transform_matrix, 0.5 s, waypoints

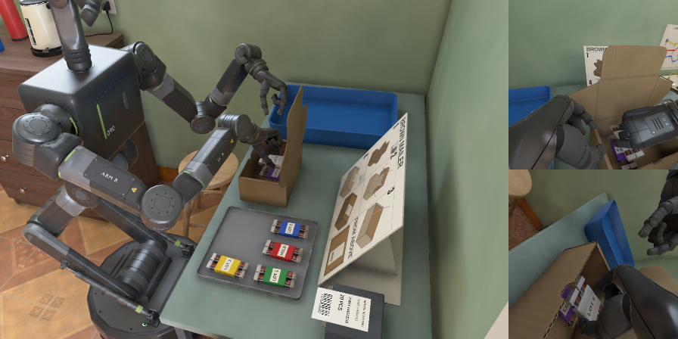R 503 160 853, 48 -1 -88, 1 100 -1, 27, tips 16 19 124, 14 76 125, 6 45 63, -10 42 56, -22 41 51. L 471 273 958, 10 -67 -74, -99 0 -14, 15, tips 15 -26 125, 15 -68 125, 6 -44 74, -10 -40 66, -21 -39 60. Base. Camera 770 -780 1617, -26 73 -63, 95 30 -5
right matrix: -0.876 0.005 0.483 0.503 0.002 1.000 -0.008 0.160 -0.483 -0.006 -0.876 0.853; gripper: 0.027; thumb: 0.016 0.019 0.124; index: 0.014 0.076 0.125; middle: 0.006 0.045 0.063; ring: -0.010 0.042 0.056; little: -0.022 0.041 0.051
left matrix: -0.094 -0.990 0.103 0.471 -0.744 0.001 -0.668 0.273 0.661 -0.139 -0.737 0.958; gripper: 0.015; thumb: 0.015 -0.026 0.125; index: 0.015 -0.068 0.125; middle: 0.006 -0.044 0.074; ring: -0.010 -0.040 0.066; little: -0.021 -0.039 0.060
base: 0.000 0.000 0.000

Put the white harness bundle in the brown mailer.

right matrix: -0.875 0.004 0.484 0.504 0.002 1.000 -0.005 0.160 -0.484 -0.004 -0.875 0.810; gripper: 0.026; thumb: 0.016 0.018 0.124; index: 0.014 0.077 0.125
left matrix: -0.094 -0.990 0.103 0.470 -0.745 0.002 -0.667 0.274 0.660 -0.139 -0.738 0.958; thumb: 0.015 -0.025 0.125; index: 0.014 -0.068 0.126
